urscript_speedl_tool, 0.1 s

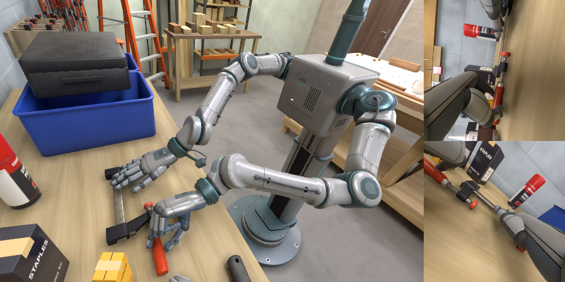R -138 491 385, -19 98 -9, -89 -21 -40, 26, tips 55 104 75, 27 141 91, 4 149 97, -18 142 92, -40 120 81. L -70 451 201, -22 70 -68, 96 29 0, 4, tips 17 -33 121, 16 -71 123, 7 -33 74, -8 -29 67, -17 -31 60. Camera 470, 6 61 79, 100 -9 0

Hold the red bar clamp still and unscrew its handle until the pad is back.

speedl(in_tool([0.000, 0.000, 0.000, 0.00, 0.00, 0.00]), a=5) # right
rq_move(193) # right
set_thumb([0.000, 0.000, 0.000]) # right
set_index([0.000, 0.000, 0.000]) # right
set_middle([0.000, 0.000, 0.000]) # right
set_ring([0.000, 0.000, 0.000]) # right
set_little([0.000, 0.000, 0.000]) # right
speedl(in_tool([0.000, 0.000, 0.000, 0.00, 0.00, 0.00]), a=5) # left
rq_move(255) # left
set_thumb([0.025, -0.139, -0.078]) # left
set_index([0.030, 0.155, -0.069]) # left
set_middle([0.008, 0.010, -0.029]) # left
set_ring([-0.001, 0.009, -0.032]) # left
set_little([0.008, 0.003, -0.033]) # left
